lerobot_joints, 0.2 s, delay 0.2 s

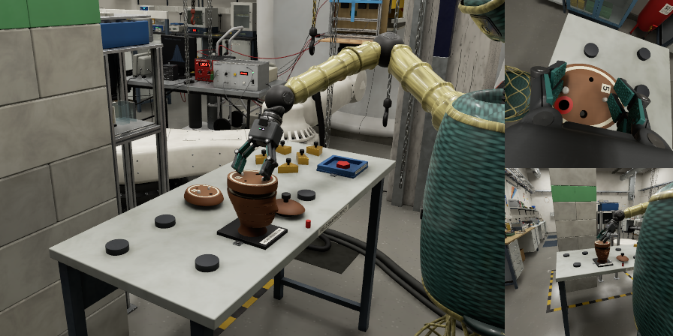R joints 126 51 55 120 125 37 -27, 663 -75 206, 15 63 -76, 97 -24 0, 81. Torso joints 640. Base. Camera 228 1158 686, 31 -89 -34, -94 -33 1
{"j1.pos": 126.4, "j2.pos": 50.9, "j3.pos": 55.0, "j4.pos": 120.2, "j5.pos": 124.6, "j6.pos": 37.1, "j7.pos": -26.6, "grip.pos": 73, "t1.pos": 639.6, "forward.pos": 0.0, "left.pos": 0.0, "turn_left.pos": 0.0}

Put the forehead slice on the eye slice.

{"j1.pos": 126.4, "j2.pos": 51.0, "j3.pos": 54.7, "j4.pos": 120.3, "j5.pos": 124.0, "j6.pos": 36.8, "j7.pos": -26.5, "grip.pos": 64, "t1.pos": 639.7, "forward.pos": 0.0, "left.pos": 0.0, "turn_left.pos": 0.0}
